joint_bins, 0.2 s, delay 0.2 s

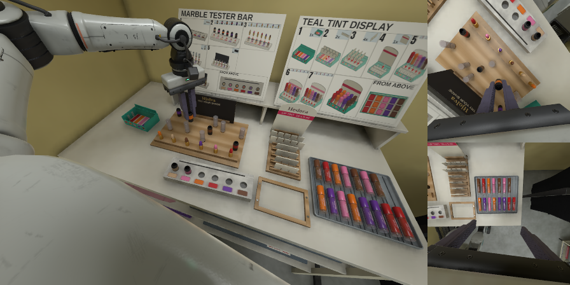R joints 124 58 -99 99 -68 107 -136, 420 -310 1131, 0 0 -100, 0 -100 0, 128. L joints 113 54 -116 92 -78 83 -81, 496 332 971, 1 1 -100, -91 42 0, 20. Torso joints 369. Base. Head 28 49. Camera 138 36 1335, 57 31 -76, 47 -88 0

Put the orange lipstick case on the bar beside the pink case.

128 128 128 128 128 128 128 255 132 129 129 160 126 126 183 25 128 128 128 128 128 128
